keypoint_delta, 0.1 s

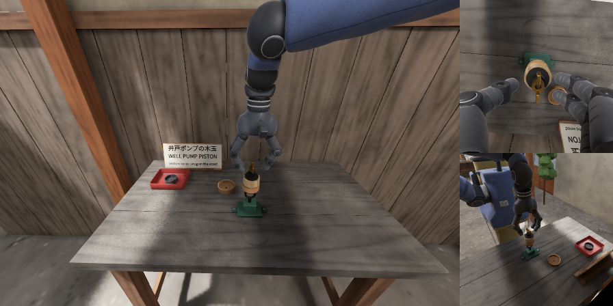R 75 287 443, 0 100 0, -100 0 1, 56, tips 0 -40 177, 15 38 178, -15 38 178. Camera 494, 0 48 88, 100 0 0

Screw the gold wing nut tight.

R493498494496500499505501499t500500500i500500500m500500500
